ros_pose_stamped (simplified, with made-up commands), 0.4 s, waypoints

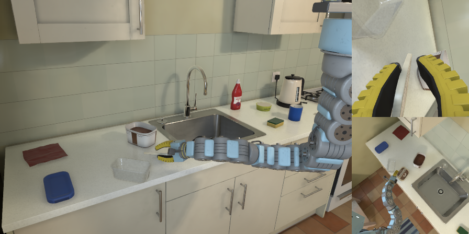R 642 -334 91, 71 -62 -34, 19 -30 94, 22. Base. Camera 748 681 658, -16 -92 -37, -99 17 1
pose: {position: {x: 0.6423, y: -0.3344, z: 0.0910}, orientation: {x: 0.762, y: 0.299, z: 0.262, w: 0.511}}
gripper: {position: 0.0221}
base: {forward: 0.0000, left: 0.0000, turn_left: 0.000}

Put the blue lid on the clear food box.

pose: {position: {x: 0.6590, y: -0.3840, z: 0.1015}, orientation: {x: 0.864, y: 0.094, z: 0.220, w: 0.444}}
gripper: {position: 0.0917}
base: {forward: 0.0000, left: -0.0001, turn_left: 0.000}
